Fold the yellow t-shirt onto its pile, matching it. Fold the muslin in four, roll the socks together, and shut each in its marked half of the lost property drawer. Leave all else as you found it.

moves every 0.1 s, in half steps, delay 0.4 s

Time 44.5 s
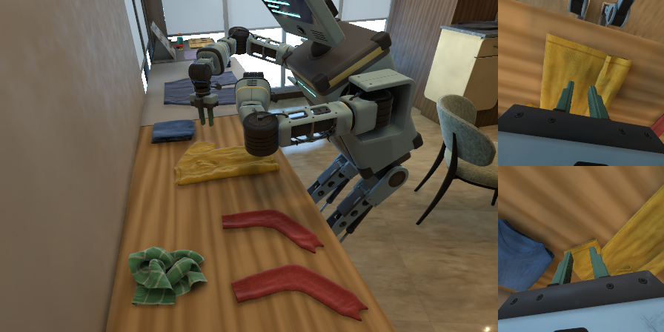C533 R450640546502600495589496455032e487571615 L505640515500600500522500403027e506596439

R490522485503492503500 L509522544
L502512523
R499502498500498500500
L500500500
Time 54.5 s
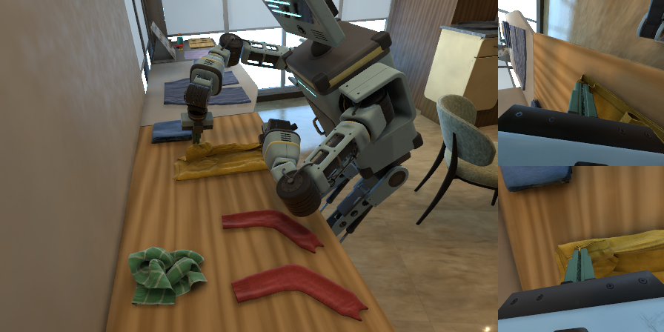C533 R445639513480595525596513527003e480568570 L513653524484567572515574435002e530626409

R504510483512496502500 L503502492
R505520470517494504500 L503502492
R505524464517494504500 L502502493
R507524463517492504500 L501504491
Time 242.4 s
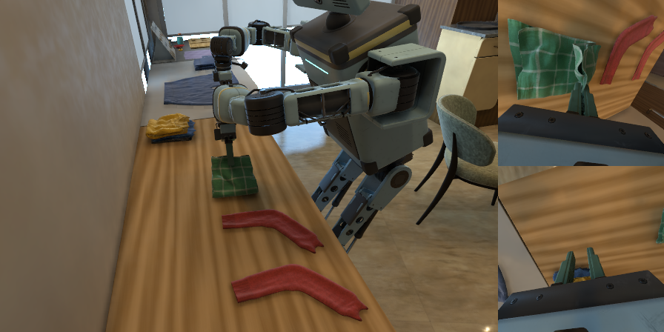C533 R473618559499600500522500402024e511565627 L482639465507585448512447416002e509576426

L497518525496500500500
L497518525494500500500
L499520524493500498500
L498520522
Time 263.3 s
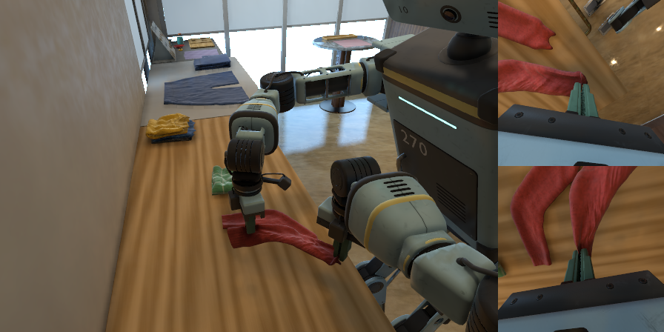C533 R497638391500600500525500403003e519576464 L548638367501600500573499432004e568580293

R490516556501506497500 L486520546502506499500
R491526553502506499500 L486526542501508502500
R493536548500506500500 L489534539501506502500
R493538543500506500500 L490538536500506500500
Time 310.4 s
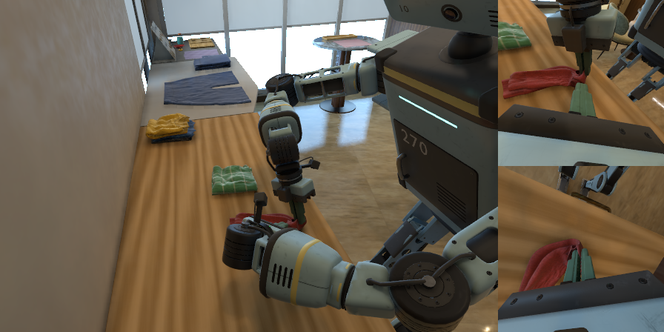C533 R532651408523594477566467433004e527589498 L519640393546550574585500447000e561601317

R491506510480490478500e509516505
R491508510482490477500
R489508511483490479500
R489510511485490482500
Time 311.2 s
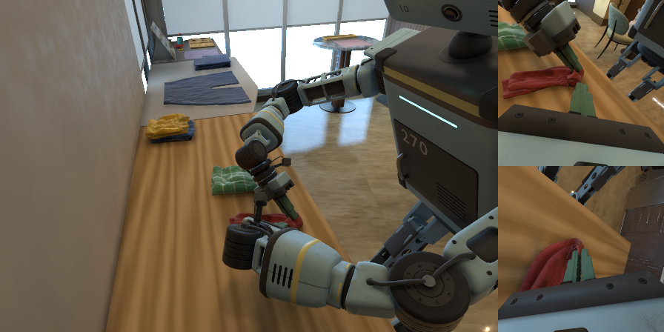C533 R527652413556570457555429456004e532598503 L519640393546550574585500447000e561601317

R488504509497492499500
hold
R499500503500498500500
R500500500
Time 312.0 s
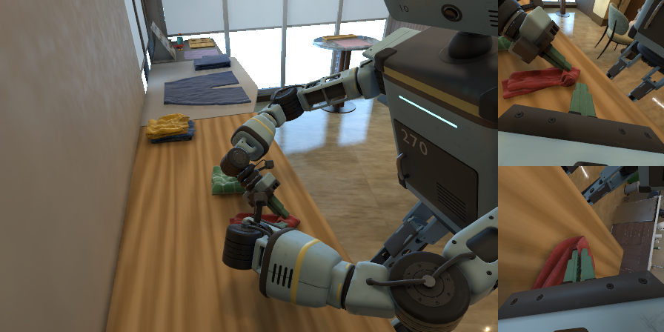C533 R523654417566564460555423467004e531600499 L519640393546550574585500447000e561601317

L501502508500498500500
L502504516500496500500
L503506529500494500500
L504508537500492500500
L505512539500492500500
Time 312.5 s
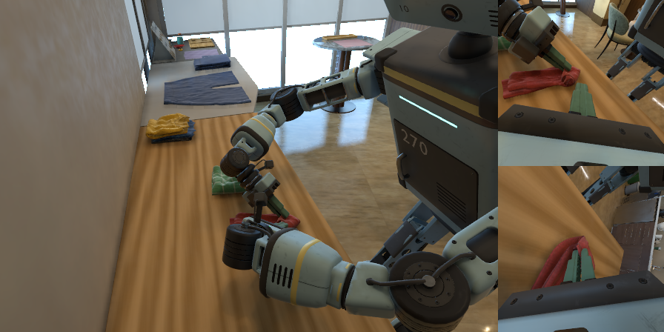C533 R523654417566564461555423467004e531600499 L519640393546550574585500447000e561601317

L504512537500490500500
L506516536500488500500
L506520532500490500500
L508528527500494500500
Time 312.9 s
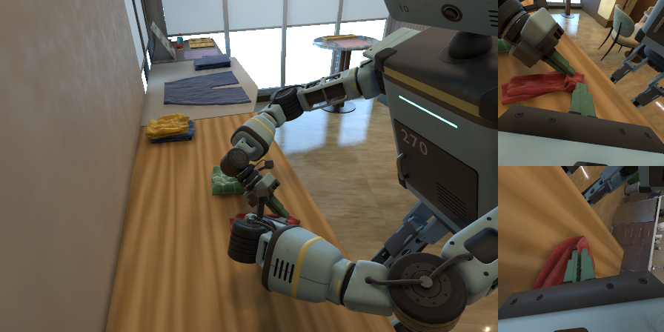C533 R523654417566564461555423467004e531600499 L520641400542550576587500451000e561602318

L509532522
L505528513
L502518506
L503510501
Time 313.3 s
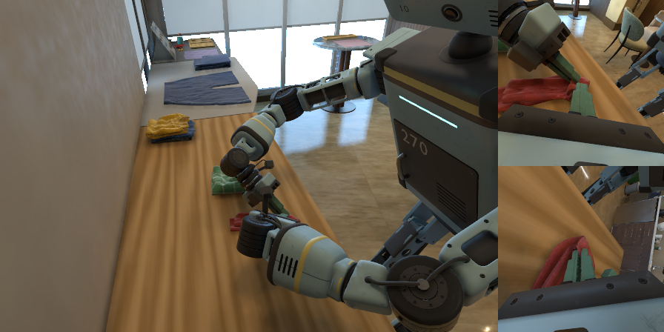C533 R523654417566564461555423467004e531600499 L521646408536550579591500458000e563606320

hold
hold
hold
L500504500
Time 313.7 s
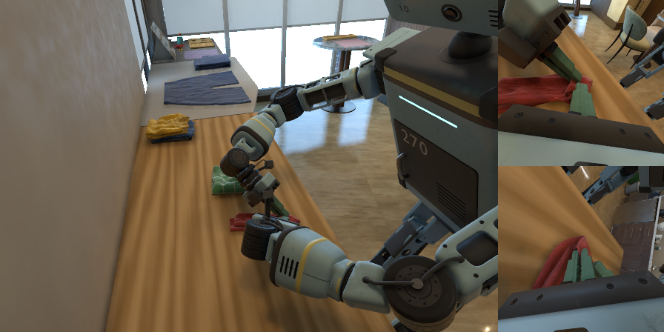C533 R523654417566564461555423467004e531600499 L522651410536550579591500458000e563608322

L500508500
L500510500
L500512500
L500512500
L500512500
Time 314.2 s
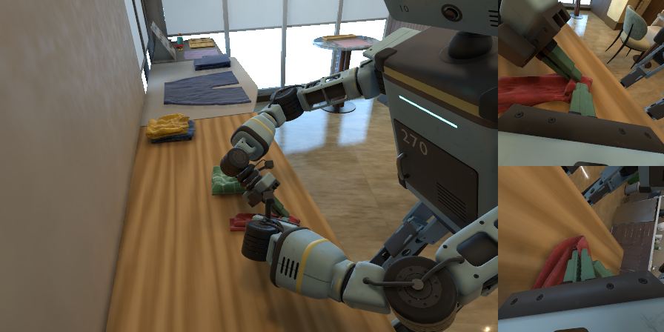C533 R523654417566564461555423467004e531600499 L522651410536550579591500458000e563608322

L500508500
hold
L500502500
hold
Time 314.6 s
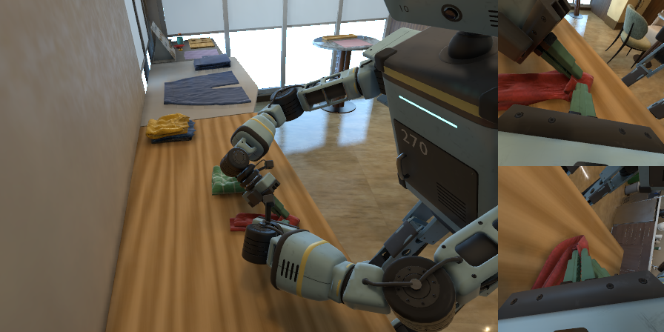C533 R523654417566564461555423467004e531600499 L522654410536550579591500458000e564610323

hold
hold
R500500500500500500510
R500500500500500500509
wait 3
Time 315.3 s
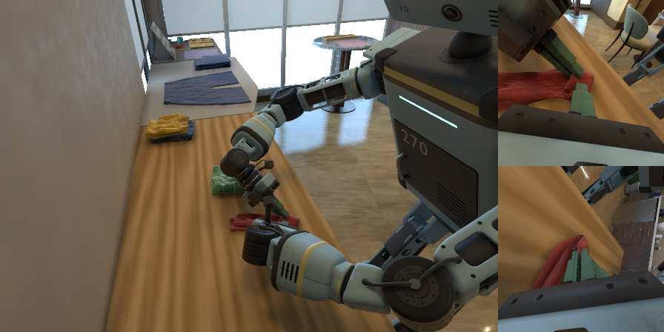C533 R523654417566564461555423467004e531600499 L522654410536550579591500458000e564610323

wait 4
R495496504501500502500
R488490509502500506500
R485482512506502510500
R489478511508502516500
R496480506512502521500
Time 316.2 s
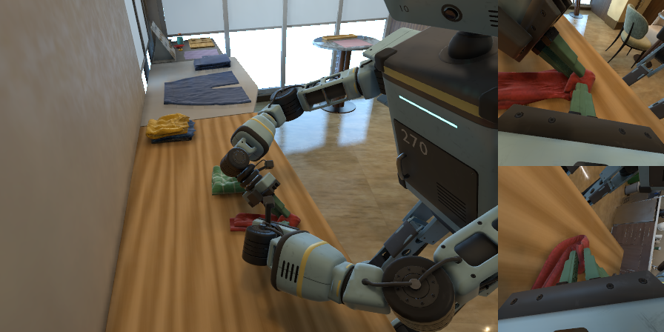C533 R523654417566564461555423467013e531600499 L522654410536550579591500458000e564610323

R500484500516502524500
R506484498517502526500
R507484497517502528500
R509486496517502528500e490466502
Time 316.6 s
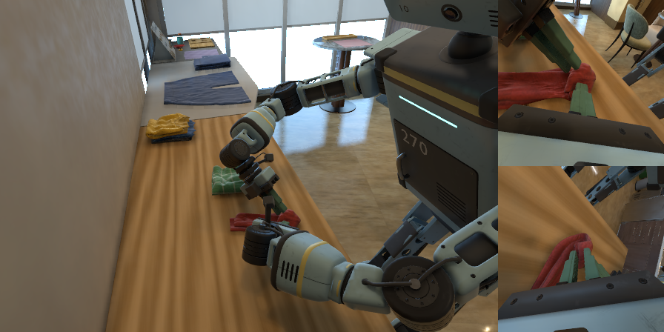C533 R520650419559572464562431462013e531596501 L522654410536550579591500458000e564610323

R509490496517502526500
R509492496517502526500
R509496494517502528500
R507500495519502527500
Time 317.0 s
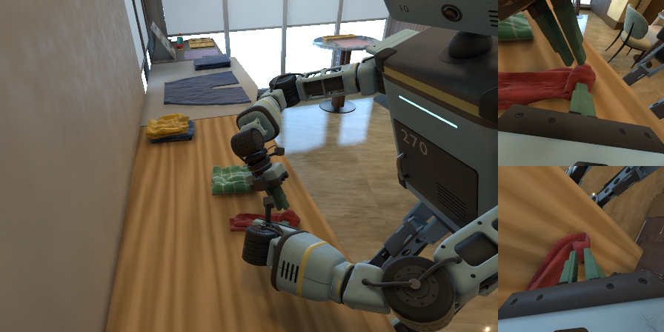C533 R522646418540588474574453452013e529588503 L522655410536550579591500458000e564610323

R507502495519502527500
R508502493518502525500
R508502493518500525500
R508504493519500527500
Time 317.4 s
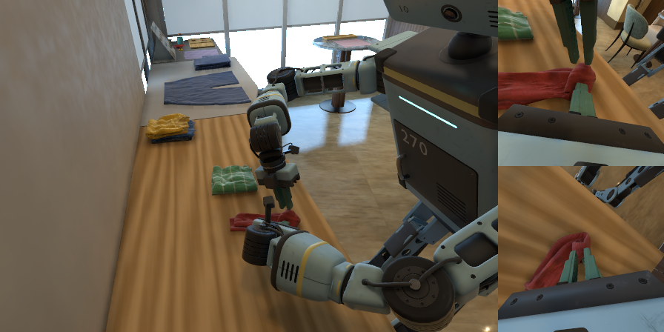C533 R523646417520597486581476446013e527583501 L522654410536550579591500458000e564610323

R508506493517502528500
R510508492519502527500e485490450
R510508492518502525500e487492445
R506508493514502520500e491496454
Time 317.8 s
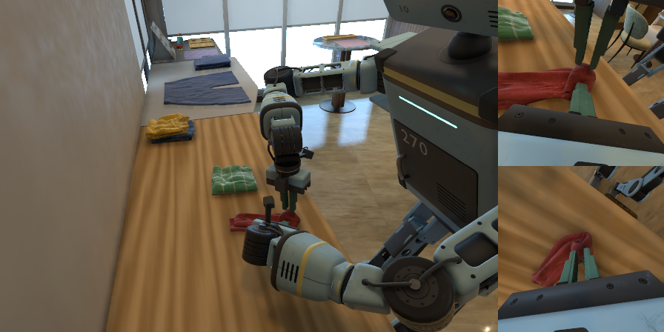C533 R525646416501600500583500444013e523581493 L522654410536550579591500458000e564610323

R505508496510500515500
R504504499
hold
hold
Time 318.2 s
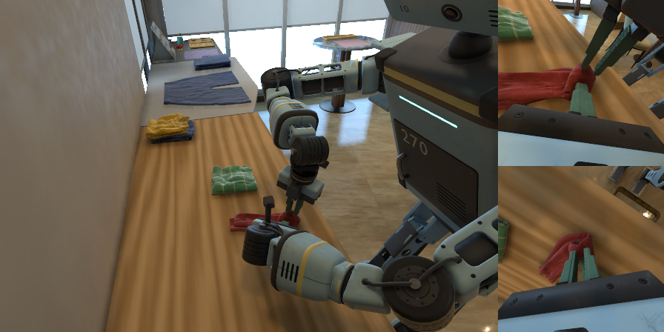C533 R527648414484598512580520443013e521580484 L522654410536550579591500458000e564610323

hold
hold
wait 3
R501504497500502500520
R502512495
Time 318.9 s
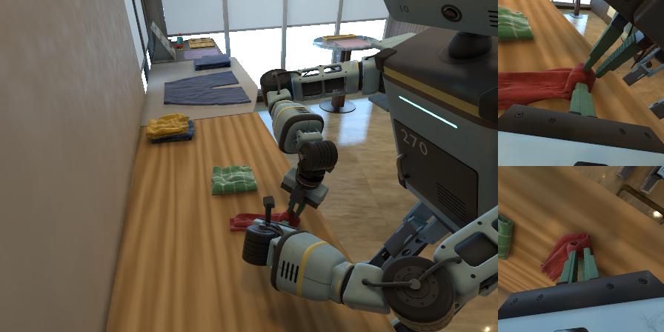C533 R527648414479597515579526444013e520580480 L522654410536550579591500458000e564610323

R503520492500502500500
R504526494
R501528497
R499528498
R500524500
R500516500
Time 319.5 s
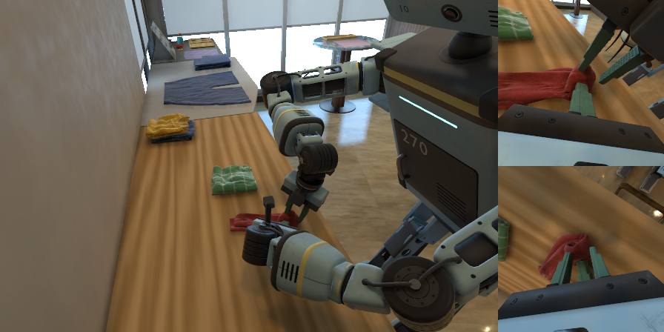C533 R528651413479597515578526443033e521582478 L522654410536550579591500458000e564610323

R500508500
hold
R500502500
hold
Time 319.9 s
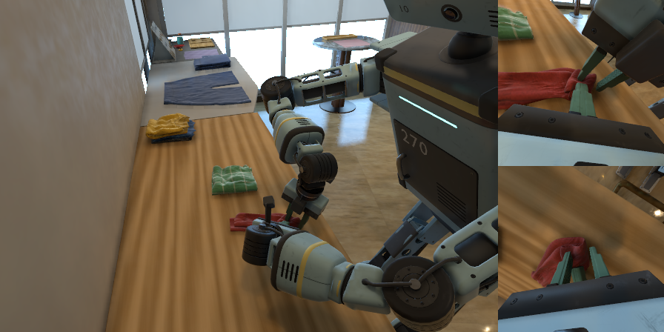C533 R528657413479597515578526443033e521586477 L522654410536550579591500458000e564610323

hold
R500502500
hold
R498504501
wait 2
R500502500
hold
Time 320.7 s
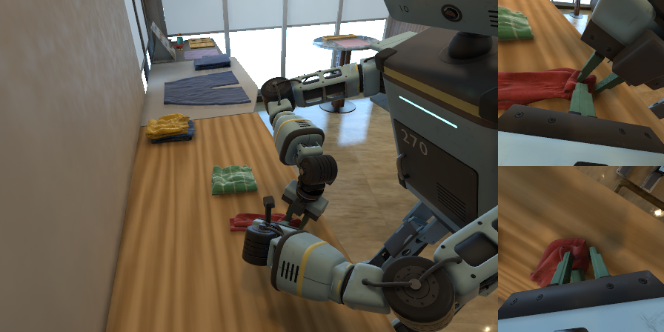C533 R528658413479597515578526443033e521586477 L522654410536550579591500458000e564610323

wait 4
L499490498
L498478494501498502500
L494472490501492502500
L492474486500484500500
L490476480500478500500
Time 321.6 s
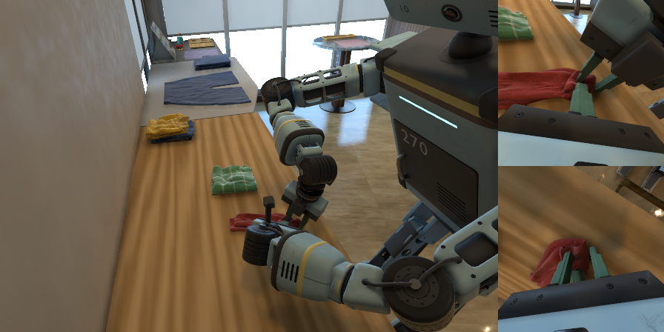C533 R528658413479597515578526443033e521586477 L522654410536550579591500458000e564610323

L486478475500476500500
L483476468502476499500
L479474463502474499500
L477474458500474500500
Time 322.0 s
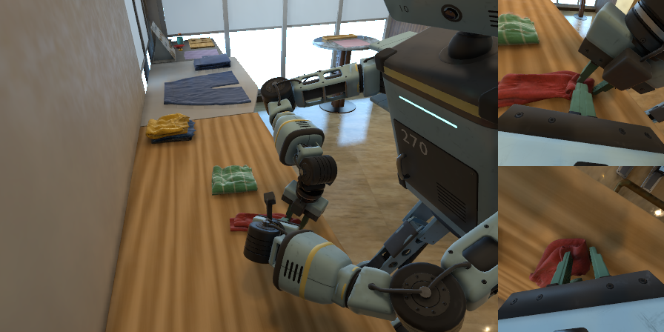C533 R528658413479597515578526443033e521586477 L521649407529550582594500466000e566608315

L477474458500478500500e517478457
L481478467500482500500
L486484475500486500500
L493492488
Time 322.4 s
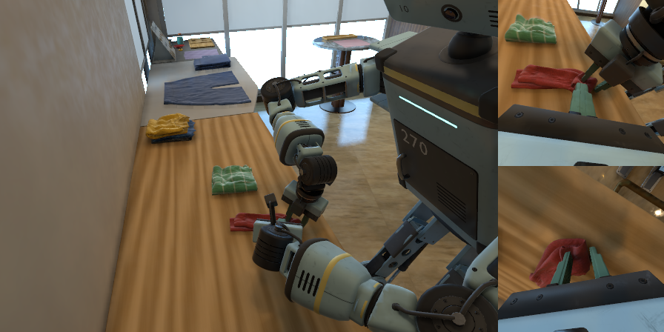C533 R528658413479597515578526443033e521586477 L518644401515550585598500482000e570607307

hold
hold
hold
hold
